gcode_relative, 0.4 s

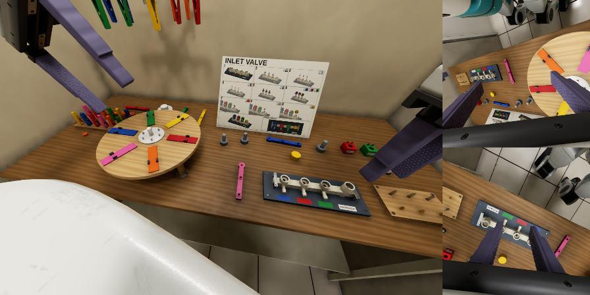R 407 -145 233, 0 0 -100, -57 82 0, 50. L 277 353 314, 11 -54 -84, -11 83 -55, 128. Base. Head 28 46. Camera 141 38 445, 61 33 -72, 47 -88 0

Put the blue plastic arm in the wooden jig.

T2 G91 G1 X10.7 Y-46.6 Z-11.7 A-7.6 B-0.1 C-8.8 S128.0
